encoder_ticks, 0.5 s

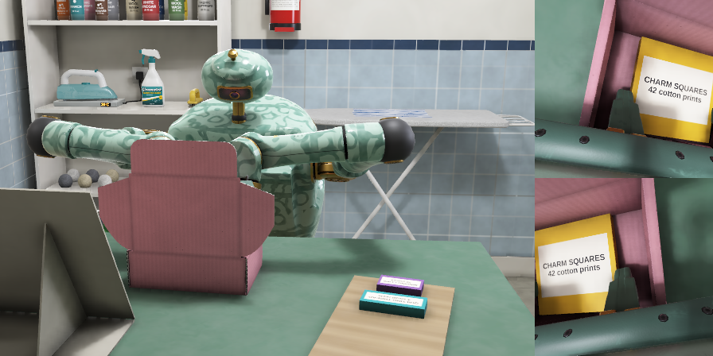R joints 130 31 -97 114 113 -91 107, 561 -67 33, 33 13 -93, 10 -99 -11, 0. L joints 133 29 -100 116 115 -94 118, 554 79 36, 35 -4 -94, 4 -100 6, 0. Torso joints 105. Base. Camera 1764 374 500, -95 -18 -24, -19 98 0
3522,2397,948,3349,3332,1017,3268,0,3566,2381,912,3366,3358,973,3394,0,105,0,0,2048

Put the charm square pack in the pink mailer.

3497,2394,948,3351,3299,1041,3265,0,3540,2378,910,3367,3324,995,3392,0,105,0,0,2048
